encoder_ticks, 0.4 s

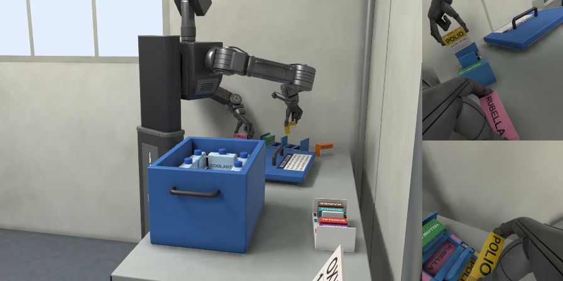R joints 73 52 -93 102 54 -50 54, 541 -179 136, -11 9 -99, 98 20 -9, 71, tips 13 -2 105, 20 82 106, 6 80 105, -8 36 47, -18 35 43. L joints 66 32 -99 74 121 -48 -51, 469 66 47, -34 -7 -94, -22 98 0, 74, tips 13 4 105, 20 -85 106, 5 -80 105, -8 -34 50, -18 -33 45. Torso joints 700. Base. Camera -1266 -1551 580, 66 71 -23, 73 -68 0
2877,2635,988,3213,2662,1477,2659,71,13,-2,105,20,82,106,6,80,105,-8,36,47,-18,35,43,2799,2411,922,2892,3429,1505,1471,74,13,4,105,20,-85,106,5,-80,105,-8,-34,50,-18,-33,45,700,0,0,2048

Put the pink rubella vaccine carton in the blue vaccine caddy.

2847,2623,982,3182,2645,1517,2655,56,12,8,106,20,78,107,6,73,105,-8,35,48,-18,35,43,2830,2435,906,2945,3417,1528,1526,59,13,-9,106,19,-79,107,5,-76,105,-8,-36,47,-18,-35,42,701,0,0,2048
